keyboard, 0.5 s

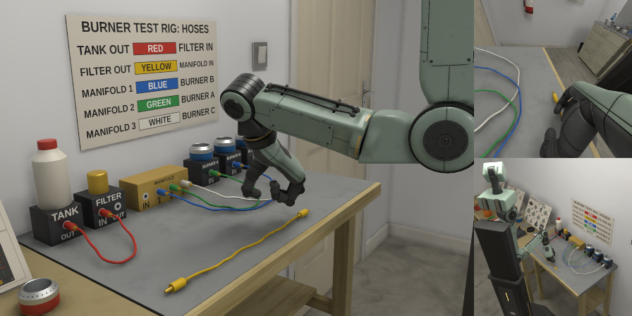R 59 333 897, -29 93 24, 95 25 19, 21, tips 22 28 128, 23 84 130, 8 53 89, -13 48 80. Base. Camera 383, -1 25 97, 100 2 0

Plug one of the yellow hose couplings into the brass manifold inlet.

> d74 f20 w7 i1 e8 l7
